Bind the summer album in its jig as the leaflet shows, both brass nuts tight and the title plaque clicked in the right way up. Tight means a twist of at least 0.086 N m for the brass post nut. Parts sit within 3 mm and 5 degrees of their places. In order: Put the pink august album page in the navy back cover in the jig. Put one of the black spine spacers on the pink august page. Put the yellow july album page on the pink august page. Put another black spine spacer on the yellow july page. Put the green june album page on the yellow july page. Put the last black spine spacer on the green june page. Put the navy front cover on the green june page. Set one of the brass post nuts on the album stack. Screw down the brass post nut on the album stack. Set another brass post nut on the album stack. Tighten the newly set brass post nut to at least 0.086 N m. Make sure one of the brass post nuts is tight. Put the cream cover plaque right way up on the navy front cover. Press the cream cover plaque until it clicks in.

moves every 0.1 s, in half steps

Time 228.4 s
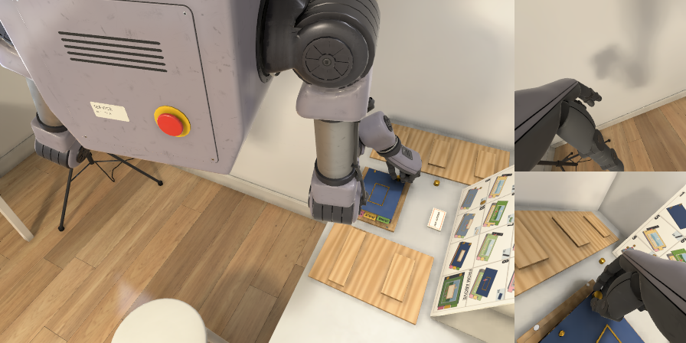C546 R593709443499600506599502488009t515535623i522560624m505559625r489540564l473538558e531643372 L408681517500600500471500404096t515512623i526395624m505394625r484394622l460398603e387638414

Ri499494498r500500497l500500498
Ri499493498l500500498
Rm500493498r500500497l500500498
Rl500501498
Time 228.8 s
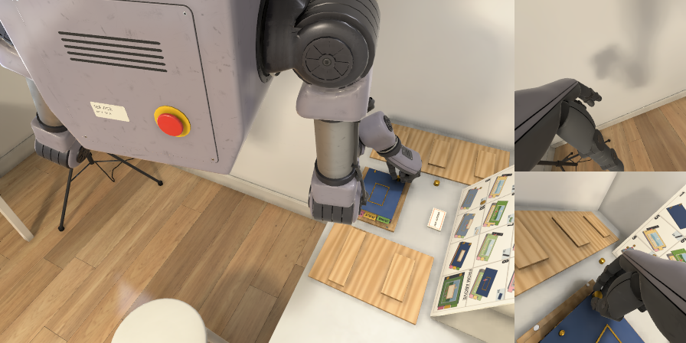C546 R593709443499600506599502488008t515536623i522560625m505558624r489540560l473538555e531643372 L408681517500600500471500404096t515512623i526395624m505394625r484394622l460398603e387638414

R502500500500502502500t503517493i499490497m500491496r500501497l500501498
R502500502495512507500t505531485i499484494m500485492
R504500501489524510500t506540476i498479490m500480488r500501499l500501498
R502500502491546507500i498479490r500501499
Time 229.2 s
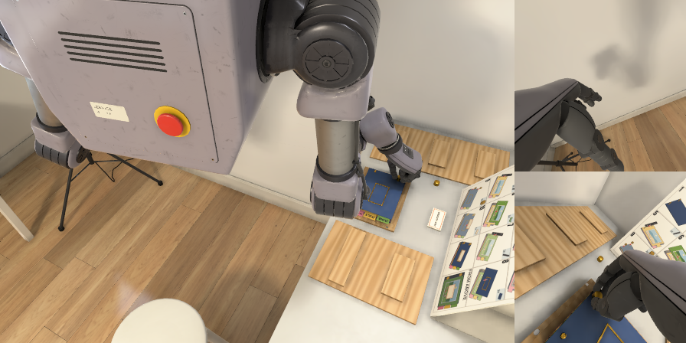C546 R593709443495600503598505479007t514536623i521558624m505558624r488541557l473539552e532642376 L408681517500600500471500404096t515512623i526395624m505394625r484394622l460398603e387638414

R502500500495564505500t508541476i498479490m500479488
R500500500494572503500r500501499l500501499
R500500498500488500500m500477487r500501499
R498500498
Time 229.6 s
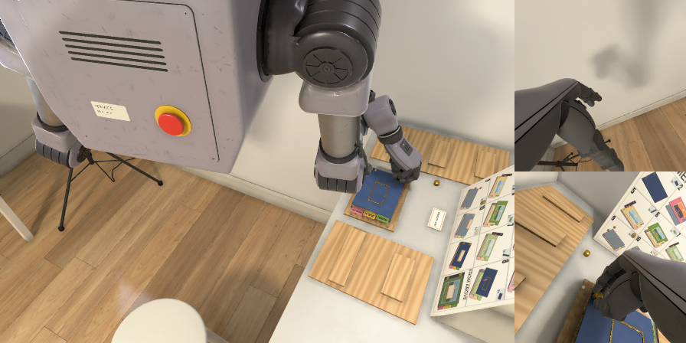C546 R594709444494600502583506445005t510537623i521556624m505559625r488542556l472540551e534641385 L408681517500600500471500404096t515512623i526395624m505394625r484394622l460398603e387638414

Rt512541475i498481491
hold
hold
Rt508532484i499485494m500483491
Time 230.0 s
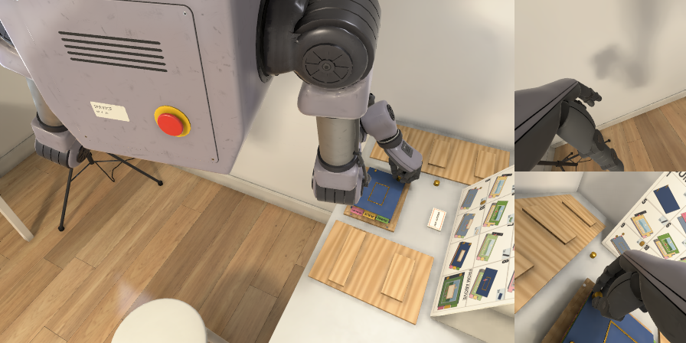C546 R593709443494600502592506461006t513537623i521557624m505558625r488543556l472540551e533641382 L408681517500600500471500404096t515512623i526395624m505394625r484394622l460398603e387638414

Rt502512496i500495498m500494497
Rt500499500i500500499m500501500
Ri500501500
Rt500499500
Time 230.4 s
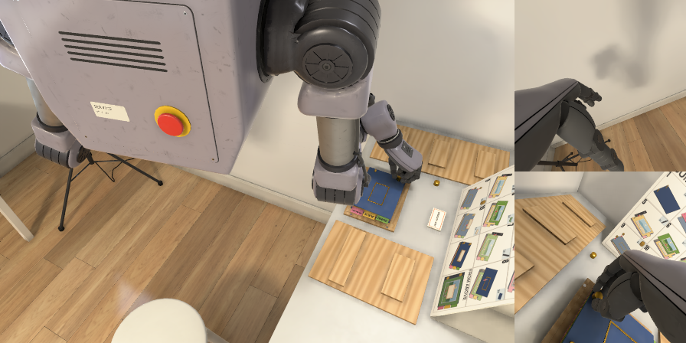C546 R593709443494600502592506462009t513535623i521559624m505559625r488543556l472540551e533641382 L408681517500600500471500404096t515512623i526395624m505394625r484394622l460398603e387638414

Ri500501500m500500499
Rt500498500i500502500m500503500
Rt501494500i501507500m500506500r500499503l500499502
Rt502493500i501508500m500507500r500499505l500499504
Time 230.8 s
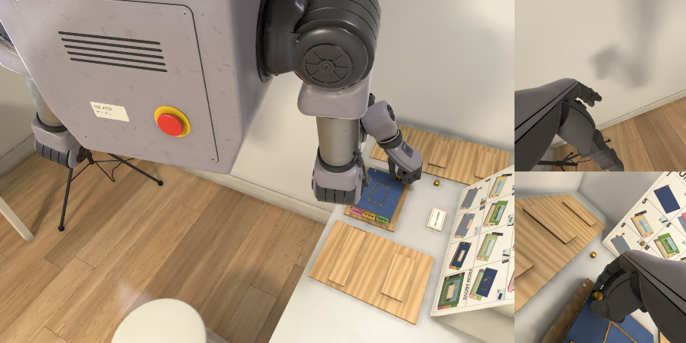C546 R593709443494600502592506462018t513530624i522564624m505564625r488542557l472540552e533641382 L408681517500600500471500404096t515512623i526395624m505394625r484394622l460398603e387638414

Rt502496501i501506501m500504501r500499505l500499504
R500500500502486500500i500501501r500499506l500499505
R500500500504458497500r500499505l500499504
R497502496502450498500t500503500m500498500r500499505l500499504
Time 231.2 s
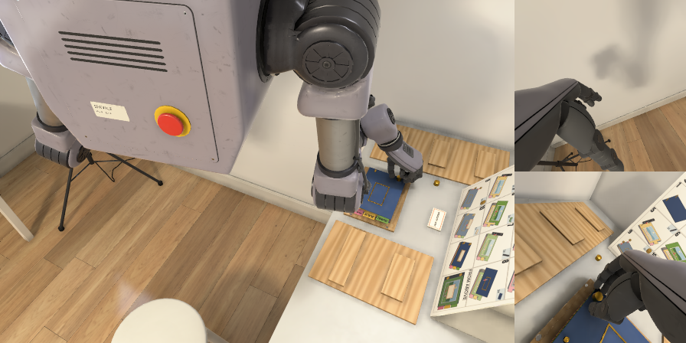C546 R593709443495600502597506475024t515528624i522567625m505566625r489541564l473538557e533642378 L408681517500600500471500404096t515512623i526395624m505394625r484394622l460398603e387638414

R497502496502470500500t500505500i500496500m500495500
Ri499495500
Rt501502499i500498499m500499499
R498502502500500500500t501508498i500495499m500497499r500500498l500500499
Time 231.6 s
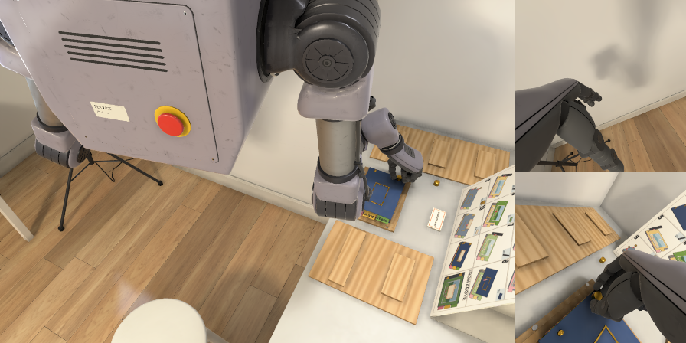C546 R593709443495600502599506488015t515532624i522563625m505562625r489540566l473538559e532643374 L408681517500600500471500404096t515512623i526395624m505394625r484394622l460398603e387638414

Rt501513496i499493498m500494497r500500497l500500497
R500500500t501511497m500494498
Rt501514495i500494498m500493497r500500497
Rr500500497l500500498
Rm500494498l500500498
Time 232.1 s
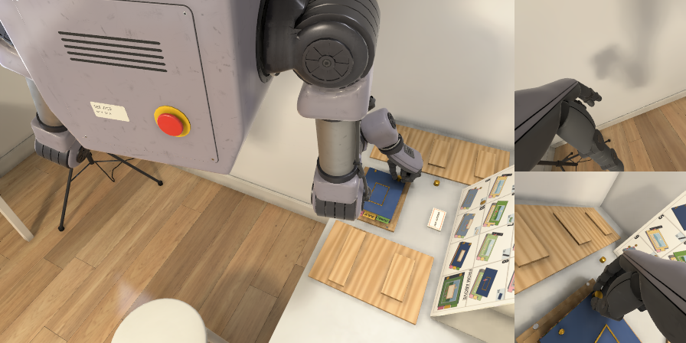C546 R593709443495600502599506488008t515536623i522560624m505559624r489540562l473538556e532643374 L408681517500600500471500404096t515512623i526395624m505394625r484394622l460398603e387638414

Rt502513496r500500497l500500498
Rl500501498
Rr500501497l500501498
hold
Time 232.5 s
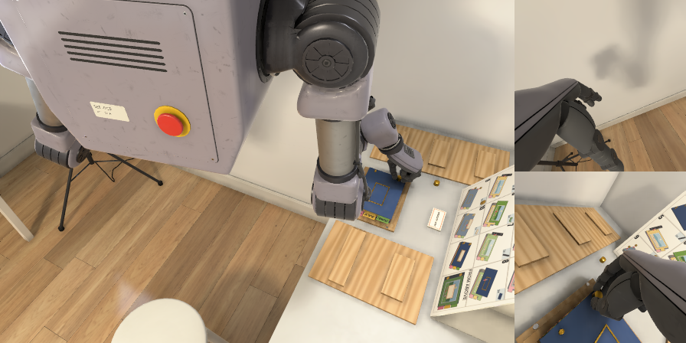C546 R593709443495600502599506488008t515536623i522560624m505559624r488541559l473539553e532643374 L408681517500600500471500404096t515512623i526395624m505394625r484394622l460398603e387638414

R500500500500502500500t502517494i499493498m500493497r500501498l500501498
R502500500498512500500t504530486i499486495m500486493r500501499
R502500502498524502500t506540476i498479491m500480489r500501499
R504500499496544503500r500501499
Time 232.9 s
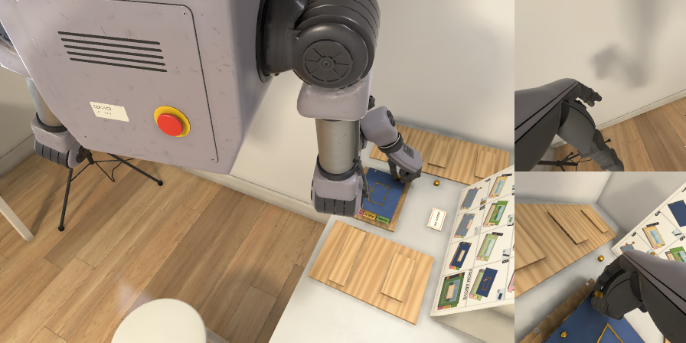C546 R593709443494600502598506479007t515537623i522559624m505559624r488542557l472540551e532642377 L408681517500600500471500404096t515512623i526395624m505394625r484394622l460398603e387638414

R504500499496562501500t507541475i498479491m500479488
R502502500496572501500m500478488
R502502498496574503500i498481491
R501500496494574503500i499483492m500477487l500501499
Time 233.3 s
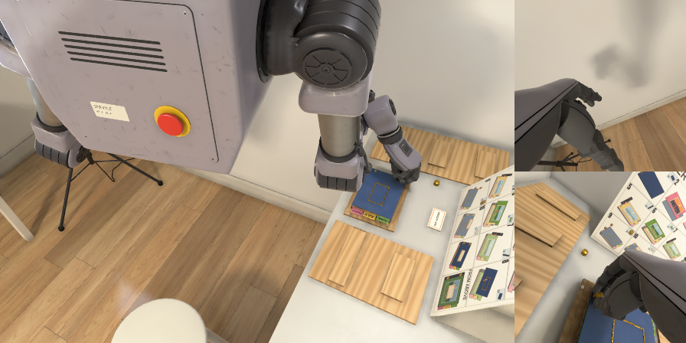C546 R593709444494600503576506435005t510538623i521556624m505560625r488543556l472540551e536639391 L408681517500600500471500404096t515512623i526395624m505394625r484394622l460398603e387638414

R499500496494572503500
R499500496494572503500t514541475
R498500498502474500500
R498502498t516541474
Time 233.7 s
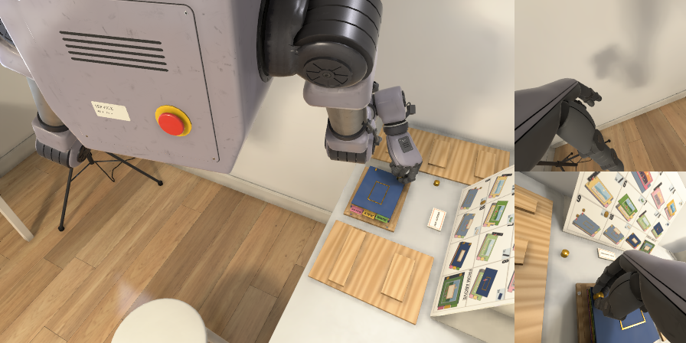C546 R595708445494600503555506417005t510538623i521556624m505559625r488543556l472541550e540635398 L409680518500600501471501404096t515512623i526395624m505394625r484394622l460398603e387638414

hold
hold
R500504498500498500500
Rt509540475i498480491
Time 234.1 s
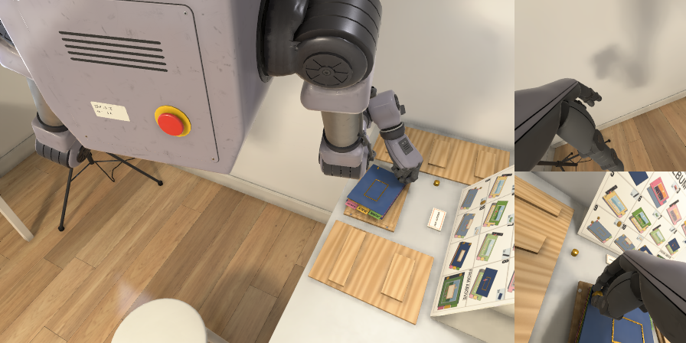C546 R594708443495600502565505424006t516538623i521559624m505559625r488543556l472541550e538637395 L408681517500600500471500404096t515512623i526395624m505394625r484394622l460398603e387638414

R498500498500500500500
hold
R498502500
hold
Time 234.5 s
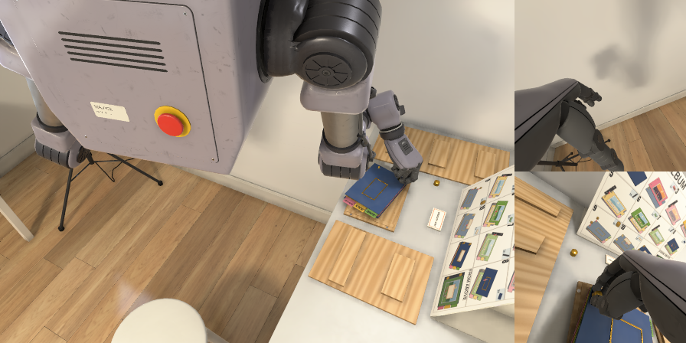C546 R594708443495600502565504424005t517538623i522559625m505558625r488543556l472541550e538637395 L408681517500600500471500404096t515512623i526395624m505394625r484394622l460398603e387638414

R500500500500500500500
hold
hold
hold
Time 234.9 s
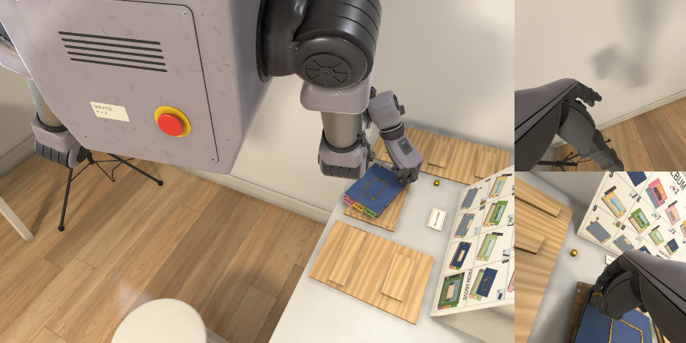C546 R594708443496600502565504424005t517538623i522559625m505558625r488543556l472541550e538637395 L408681517500600500471500404096t515512623i526395624m505394625r484394622l460398603e387638414

Rt506539477m500480488
R498502500t502520492i499490496m500490495
R498504502502498502500t500499500i500499500m500499500
Ri500501500m500501500
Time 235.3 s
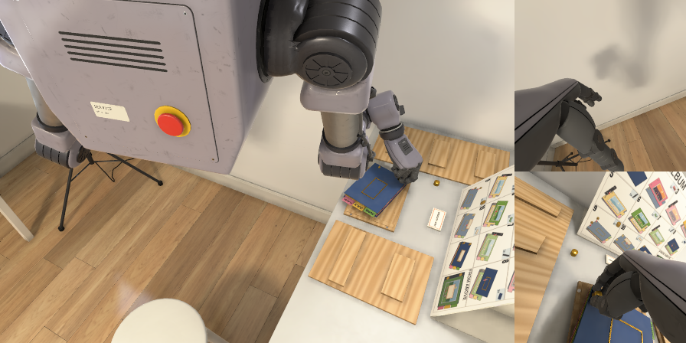C546 R594708443496600502565504424006t517537623i522559625m505558625r488543556l472541550e537637395 L408681517500600500471500404096t515512623i526395624m505394625r484394622l460398603e387638414

R498504500500500502500
Rt501501499i500502500m500501499
Rt500500499i500502500m500501499
Rt500495500i501506501m500505500r500500501l500499501
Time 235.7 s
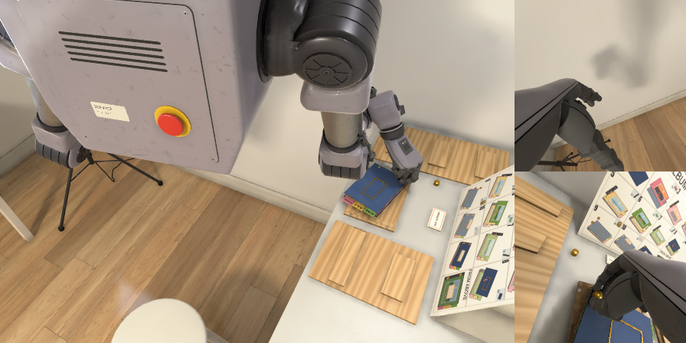C546 R594708443495600502565505425010t517535623i522560624m505560624r488543556l472541550e538637395 L408681517500600500471500404096t515512623i526395624m505394625r484394622l460398603e387638414

Rt499492501i501509501m500507501r500498505l500499504
Ri501511501m500507501r500497506
Rt499496501i501511502r500498507l500499504
R497504496500486500500i501510502r500499505l500499504
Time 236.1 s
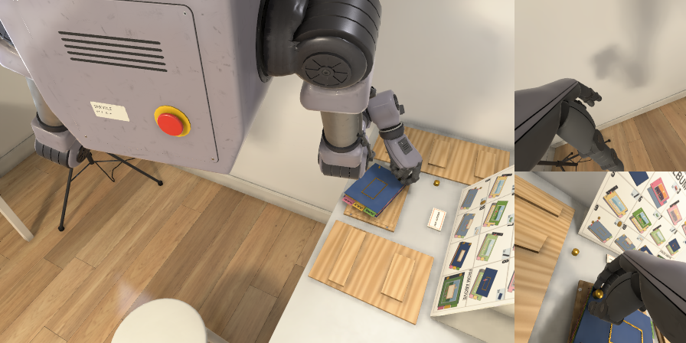C546 R594708444495600502565505425023t516528624i522566624m505566625r489540562l472539554e537637395 L408681517500600500471500404096t515512623i526395624m505394625r484394622l460398603e387638414

R497506494502460500500l500499504
R497508494504440499500t499500500i501508501m500499500r500500502l500499504
R497508496504432499500
R498508498504432499500l500499501
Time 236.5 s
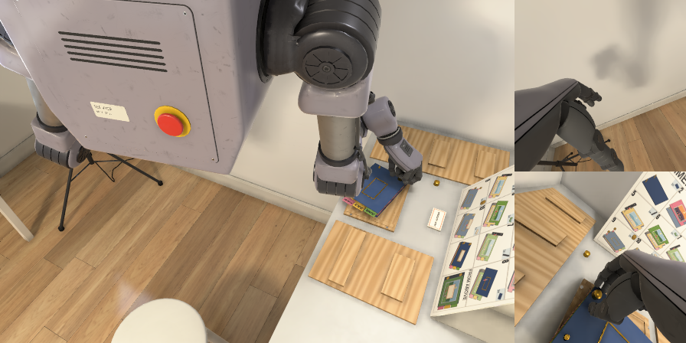C546 R593708443495600502585505448026t515527624i523570625m505567625r489540566l473538559e534641384 L408681517500600500471500404096t515512623i526395624m505394625r484394622l460398603e387638414

R498508500506432499500
R498508500504446499500t500503500i500498500m500498500
R498506498502472500500t500504500i499491499m500498501
Ri499487499m500498501
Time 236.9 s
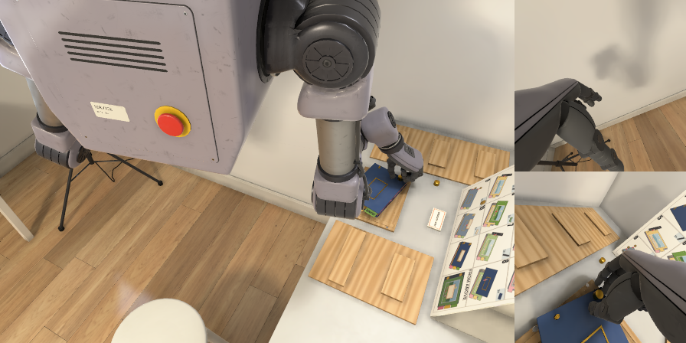C546 R593709443495600502599505488024t516529624i523571625m505564624r489540566l473537559e532643375 L408681517500600500471500404096t515512623i526395624m505394625r484394622l460398603e387638414

R498506498t499504500i499490500m500498501
Rt500506499i500500499m500499500
Rt501513496i500499499m500495499r500500497l500500498
R496506499t502518494i500496498m500492498
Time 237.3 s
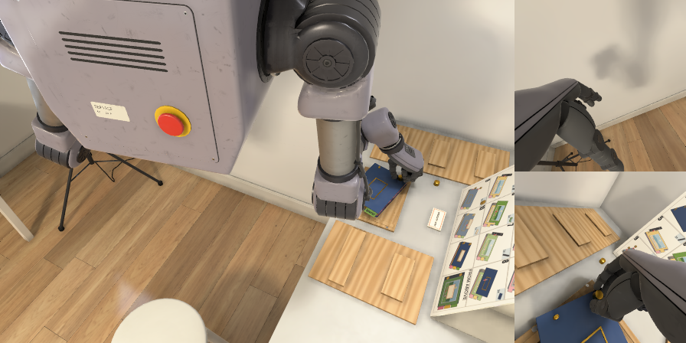C546 R593709443495600502599505488013t515535624i522564624m505562624r489540565l473537559e532643374 L408681517500600500471500404096t515512623i526395624m505394625r484394622l460398603e387638414

Rr500500497l500500497
Rm500493498r500500497
Rt501511496r500500497l500500498
Rl500500498
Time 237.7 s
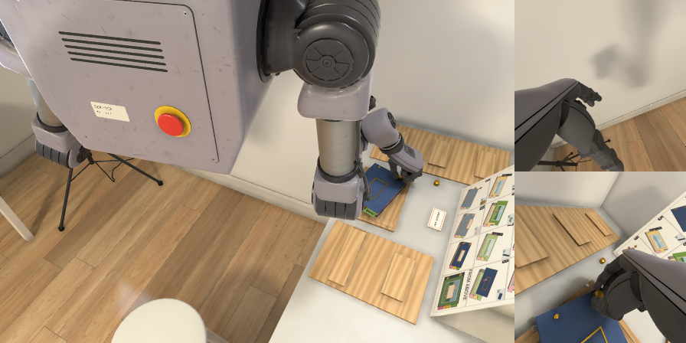C546 R593709443495600502599505488009t516537623i522563624m505560624r489540560l473537555e532643374 L408681517500600500471500404096t515512623i526395624m505394625r484394622l460398603e387638414

Ri500495499r500501497l500500498
hold
Rr500501497l500501498
hold
hold
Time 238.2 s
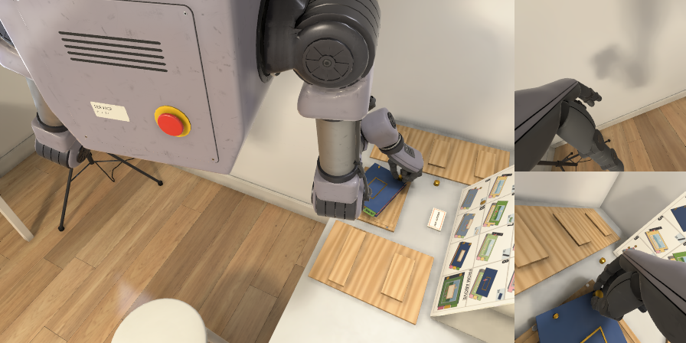C546 R593709443495600502599505488009t516537623i522562624m505560624r488541557l473538553e532643374 L408681517500600500471500404096t515512623i526395624m505394625r484394622l460398603e387638414

R500504500498512502500t501516494i499493498m500491497r500501499l500501499
R502506500496528503500t503530485i499486494m500485493r500501500
R502506500496548503500t506539477i498481492m500480490r500501500l500501499
R500504498496564503500r500501500l500501499
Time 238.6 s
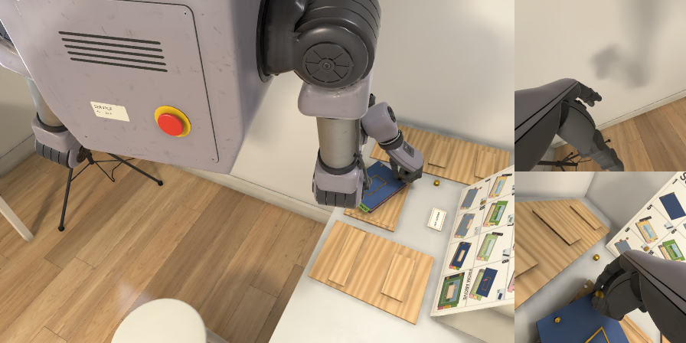C546 R594709443495600502593505464008t514538623i522562624m505560624r488542557l472539552e533642380 L408681517500600500471500404096t515512623i526395624m505394625r484394622l460398603e387638414

R498504498496572503500t507539477i498481492r500501499
R496506499494576503500m500479489
R497506496494576503500i498480491
R497506496497576505500
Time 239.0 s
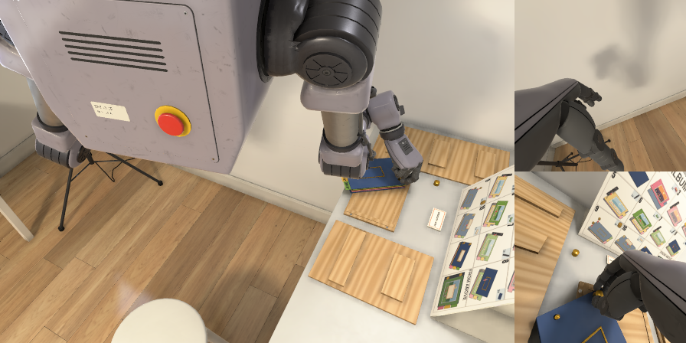C546 R594709444495600501566504425007t515538623i522562624m505560624r488543556l472540551e538637395 L408681517500600500471500404096t515512623i526395624m505394625r484394622l460398603e387638414

R497506496497574505500
R495504497496570503500t505530484i499485494m500483492
R494504497502548498500t502511496i500495498m500494498
R495504495507522495500t500499500i500501500m500500499
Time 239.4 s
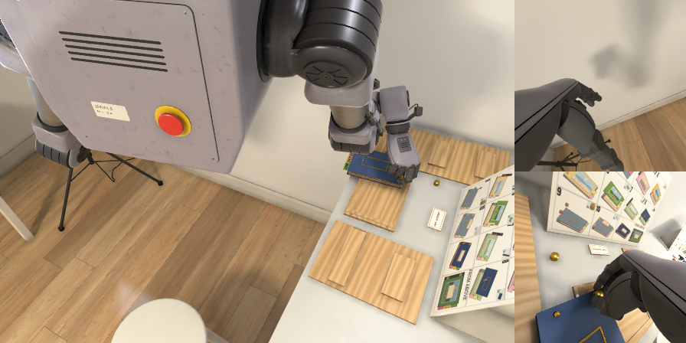C546 R594709444497600504525504403008t515538623i522562624m505560624r488543556l472540551e544631406 L408681517500600500471500404096t515512623i526395624m505394625r484394622l460398603e387638414

R497504494507510495500t499499500m500501500
R497504496502506498500t499499500
R498504498500504500500i500502501m500502501
Rt499498500i500504500m500504501
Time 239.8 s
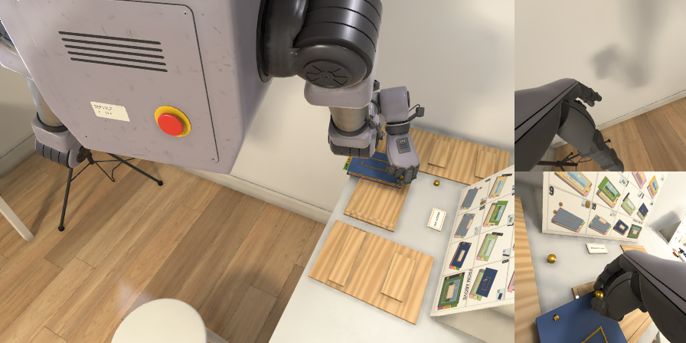C546 R594709443499600506521506402012t515535623i522564625m505561624r488543556l472540551e543632404 L408681517500600500471500404096t515512623i526395624m505394625r484394622l460398603e387638414

Rt500497500i500503500m500505501
Ri500501499m500506501
Rt500497499m500507501
Ri500499500m500507502
R500500498i500498500
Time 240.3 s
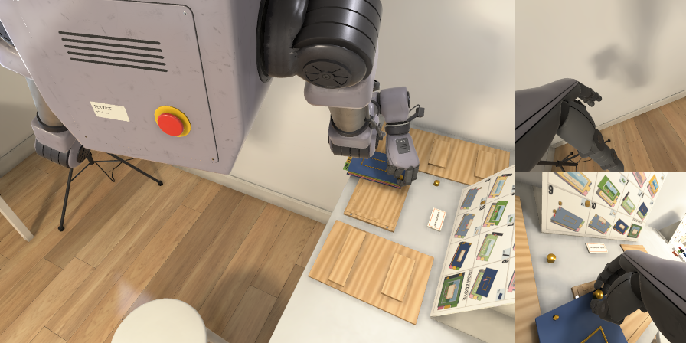C546 R594709443499600506521506402017t515533622i522565624m505564623r488543556l472540551e543632404 L408681517500600500471500404096t515512623i526395624m505394625r484394622l460398603e387638414

R500492498t500494502i500503501m500505503r500497510l501498508
R499484496500496500500t501497502i500503501m500503502
R500476498498490500500t501507499i500498500m500496499r500498507l500499505
R500472502496482499500t502519495i499491498m500490496r500501498l500500499
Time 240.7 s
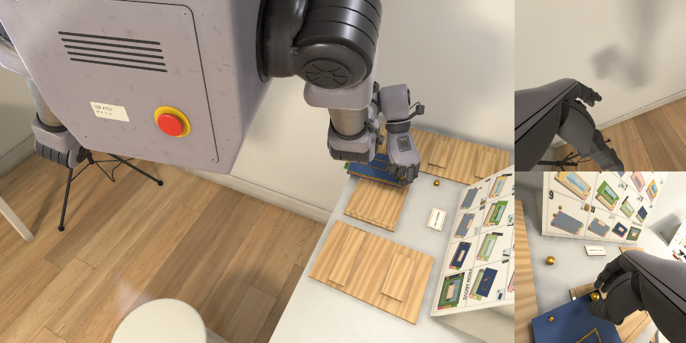C546 R594706443499600505524506403022t515530624i522567625m505568625r489540565l473538558e543633402 L408681517500600500471500404096t515512623i526395624m505394625r484394622l460398603e387638414

R500474502496474499500t500497501i500500501m500499500r500500501l500500501
R500476500496470499500i500503501
R500478500495472497500
R500480502495476497500
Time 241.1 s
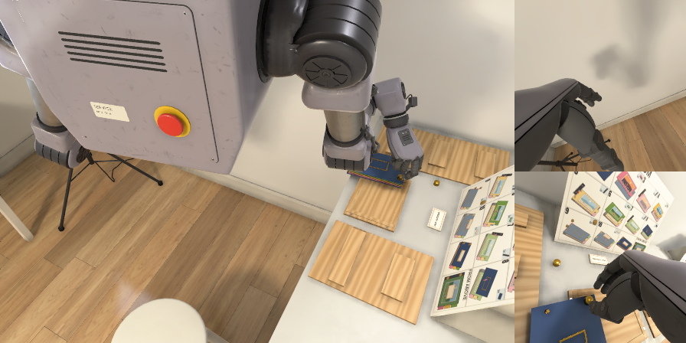C546 R594700443500600502543502410022t515529624i522566625m505566625r489540566l473538559e540635398 L408681517500600500471500404096t515512623i526395624m505394625r484394622l460398603e387638414

R498486502496480499500
R500490500498486500500
hold
R500498500500498500500
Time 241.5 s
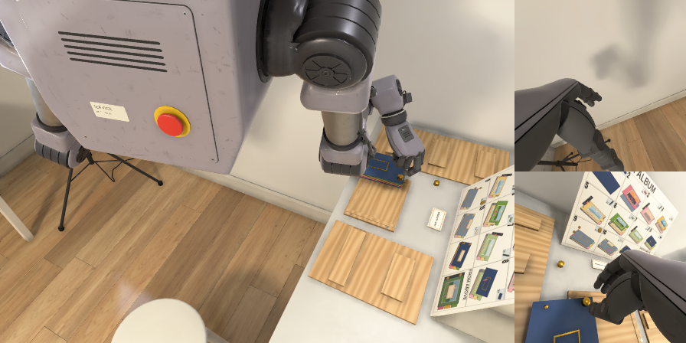C546 R594698443500600500552500415024t515527625i522566625m505566625r489540566l473538559e538636396 L408681517500600500471500404096t515512623i526395624m505394625r484394622l460398603e387638414

R500500500
hold
Ri500501500
Rt500496501i501506502m500496498
Rt500484502i502518503m500484486
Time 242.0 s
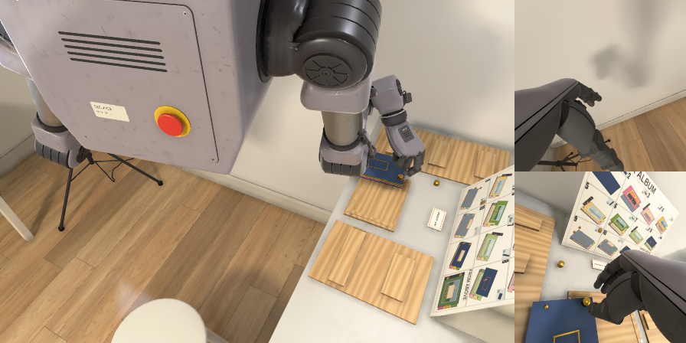C546 R594698443500600500553500415024t515527625i522567625m505566625r489540566l473538559e538636396 L408681517500600500471500404096t515512623i526395624m505394625r484394622l460398603e387638414

Rt500471501i503530501m500479469
Rt500466498i503531498m500481460
Rt500475496i502521496m500493465
Rm500498482
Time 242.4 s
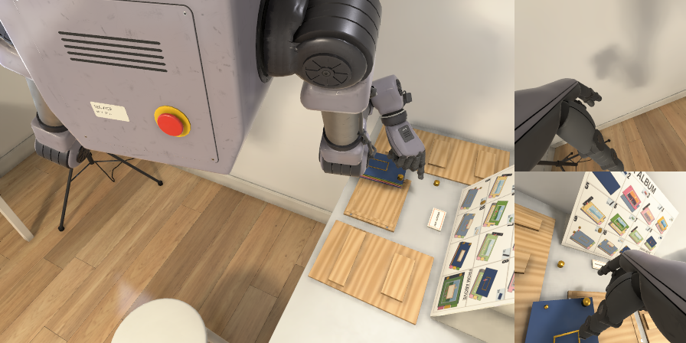C546 R594698443500600500553500415064t515493624i525601626m505543583r489540566l473538559e538636396 L408681517500600500471500404096t515512623i526395624m505394625r484394622l460398603e387638414

Rm500499493
Rm500500497
hold
Rm500501498
hold
Rt500507502i500501500
